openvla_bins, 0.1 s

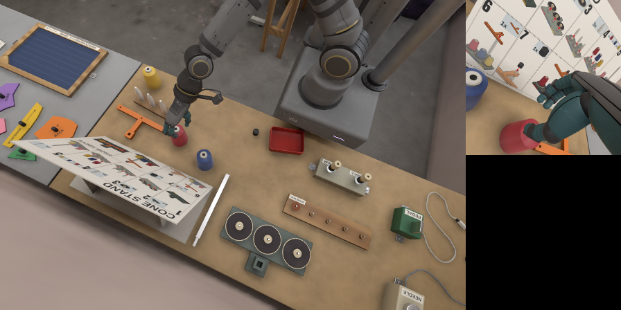R -157 -78 702, -5 36 93, -70 65 -29, 35, tips 13 16 104, 18 63 105, 3 63 105. Base. Camera 761, 5 -36 -93

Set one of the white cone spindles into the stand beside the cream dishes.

117 114 134 128 130 134 111 128 128 128 128 128 128 128 128 128 128 128 128
